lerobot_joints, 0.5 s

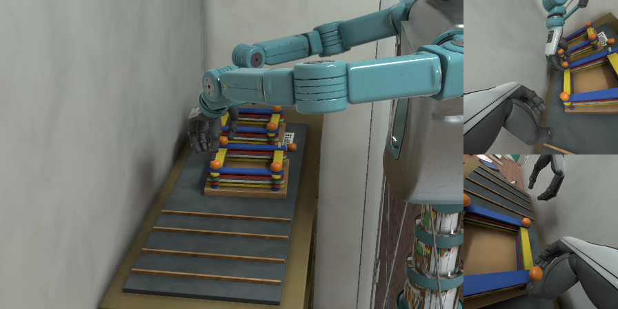R joints 65 34 -69 83 69 -54 -5, 558 -125 93, 0 -1 -100, 66 75 0, 39, tips 15 20 125, 24 74 126, 6 74 125. L joints 96 34 -105 84 95 -40 -2, 564 109 159, -1 0 -100, -64 77 0, 36, tips 15 -21 124, 24 -72 126, 6 -72 125. Torso joints 388. Base. Camera 317 1619 834, 11 -91 -41, -99 -12 -1
{"right_j1.pos": 65.4, "right_j2.pos": 34.3, "right_j3.pos": -69.0, "right_j4.pos": 83.4, "right_j5.pos": 68.8, "right_j6.pos": -54.2, "right_j7.pos": -4.7, "right_grip.pos": 40, "right_thumb_x.pos": 15.0, "right_thumb_y.pos": 20.2, "right_thumb_z.pos": 124.5, "right_index_x.pos": 24.3, "right_index_y.pos": 74.2, "right_index_z.pos": 126.0, "right_middle_x.pos": 6.2, "right_middle_y.pos": 73.5, "right_middle_z.pos": 125.2, "left_j1.pos": 96.4, "left_j2.pos": 33.9, "left_j3.pos": -104.9, "left_j4.pos": 83.6, "left_j5.pos": 95.4, "left_j6.pos": -39.9, "left_j7.pos": -2.1, "left_grip.pos": 37, "left_thumb_x.pos": 14.7, "left_thumb_y.pos": -21.3, "left_thumb_z.pos": 124.4, "left_index_x.pos": 24.2, "left_index_y.pos": -72.2, "left_index_z.pos": 125.5, "left_middle_x.pos": 6.5, "left_middle_y.pos": -71.9, "left_middle_z.pos": 125.0, "t1.pos": 388.2, "forward.pos": 0.0, "left.pos": 0.0, "turn_left.pos": 0.0}

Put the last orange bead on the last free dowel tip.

{"right_j1.pos": 66.6, "right_j2.pos": 39.2, "right_j3.pos": -67.0, "right_j4.pos": 89.0, "right_j5.pos": 76.1, "right_j6.pos": -57.8, "right_j7.pos": -12.6, "right_grip.pos": 41, "right_thumb_x.pos": 15.1, "right_thumb_y.pos": 20.0, "right_thumb_z.pos": 124.5, "right_index_x.pos": 24.3, "right_index_y.pos": 74.3, "right_index_z.pos": 126.0, "right_middle_x.pos": 6.2, "right_middle_y.pos": 73.6, "right_middle_z.pos": 125.2, "left_j1.pos": 96.4, "left_j2.pos": 33.9, "left_j3.pos": -104.9, "left_j4.pos": 83.7, "left_j5.pos": 95.4, "left_j6.pos": -39.9, "left_j7.pos": -2.0, "left_grip.pos": 37, "left_thumb_x.pos": 14.9, "left_thumb_y.pos": -21.1, "left_thumb_z.pos": 124.4, "left_index_x.pos": 24.1, "left_index_y.pos": -72.3, "left_index_z.pos": 125.5, "left_middle_x.pos": 6.5, "left_middle_y.pos": -72.0, "left_middle_z.pos": 124.9, "t1.pos": 388.2, "forward.pos": 0.0, "left.pos": -0.1, "turn_left.pos": 0.0}
